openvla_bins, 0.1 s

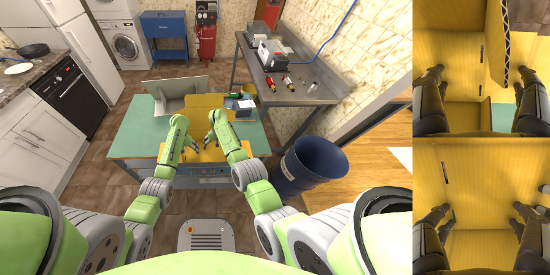R 56 48 866, 0 57 82, -100 4 -3, 114, tips 18 -64 147, 18 65 147, -18 64 147, -18 -63 147. L -126 79 847, 0 58 82, -100 3 -3, 126, tips 19 75 146, 18 -75 146, -18 -75 146, -18 74 147. Base. Head 0 54. Camera 1557, 0 -59 -81

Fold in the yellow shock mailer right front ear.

137 123 118 129 130 127 255 128 126 128 128 131 127 128 129 128 128 125 127 128 128 128 128 128 128 255 128 128 128 128 128 129 128 128 128 128 128 128 128 128 128 128 128
